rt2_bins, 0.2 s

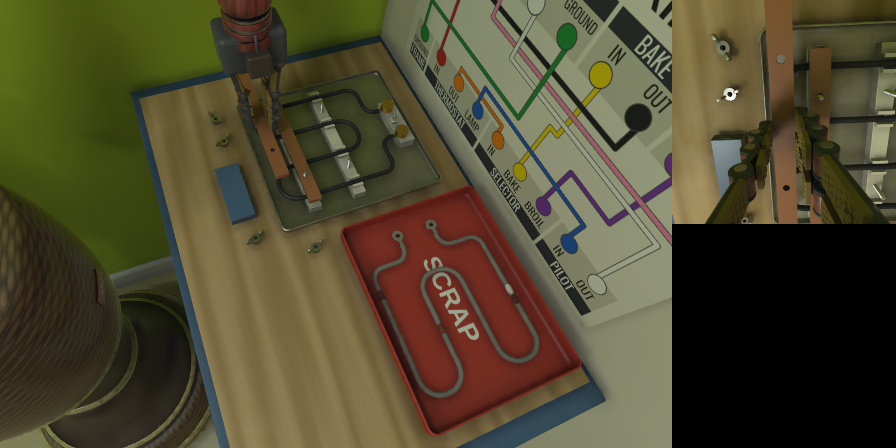R 527 175 96, -1 1 -100, 100 8 -1, 21. Camera 473 -305 651, 19 41 -89, 95 -30 7

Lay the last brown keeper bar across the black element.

0 171 117 128 128 128 128 229
